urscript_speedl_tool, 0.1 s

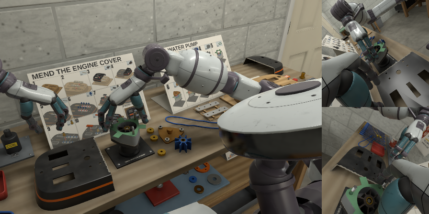R -132 508 747, -3 100 -2, -94 -4 -33, 119, tips 21 -14 152, 30 130 154, 6 130 155. L -370 473 684, 4 100 2, -92 4 -38, 41, tips 21 -27 153, 34 -88 155, 9 -89 154. Camera 632, -1 51 86, 100 2 0

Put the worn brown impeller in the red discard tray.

speedl(in_tool([0.006, 0.002, 0.016, 0.00, 0.00, 0.00]), a=5) # right
rq_move(0) # right
set_thumb([0.000, 0.000, 0.000]) # right
set_index([0.000, 0.000, 0.000]) # right
set_middle([0.000, 0.000, 0.000]) # right
speedl(in_tool([-0.001, -0.001, 0.000, 0.00, 0.00, 0.00]), a=5) # left
rq_move(168) # left
set_thumb([0.000, 0.000, 0.000]) # left
set_index([0.000, 0.000, 0.000]) # left
set_middle([0.000, 0.000, 0.000]) # left
